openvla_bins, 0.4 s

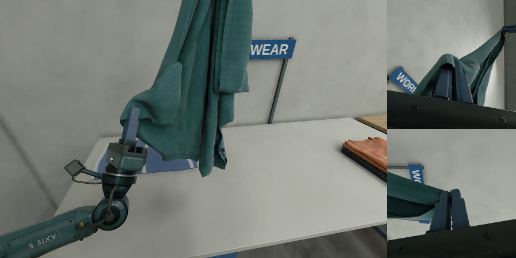R 57 -458 224, -17 -37 91, -24 -89 -40, 4. L -136 -36 384, 15 -97 16, 64 -3 -77, 3. Base. Head -8 30. Camera 1453, 0 -87 -50

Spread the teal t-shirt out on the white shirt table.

146 128 149 126 127 131 9 97 103 136 94 85 138 12 128 128 128 128 128
